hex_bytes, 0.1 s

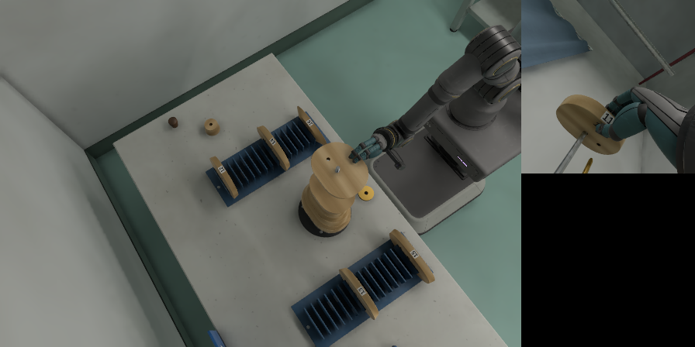R 173 945 393, -83 1 -56, 1 -100 -3, 13, tips 12 27 104, 17 52 105, 3 53 104. Base. Camera 1302, -6 93 36, 100 6 0

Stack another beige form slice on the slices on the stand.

8017B6807800800800FFF800800800800800800800800800800800800
